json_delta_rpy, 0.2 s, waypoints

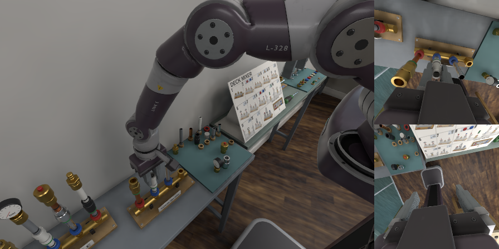R 328 -124 382, 0 0 -100, 0 -100 0, 94. L 454 414 147, 0 1 -100, 1 -100 -1, 24. Base. Camera 124 585 677, 54 -53 -65, -69 -72 1

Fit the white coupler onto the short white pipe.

{"right": {"position": {"x": 0.2, "y": 0.3, "z": 0.4}, "rotation": {"roll": 0.1, "pitch": -0.1, "yaw": 0.0}}, "left": {"position": {"x": -0.2, "y": 0.0, "z": 2.8}, "rotation": {"roll": -0.1, "pitch": 0.2, "yaw": -0.3}, "grip": 0.00}, "base": {"forward": 0.1, "left": 0.0, "turn_left": 0.0}}
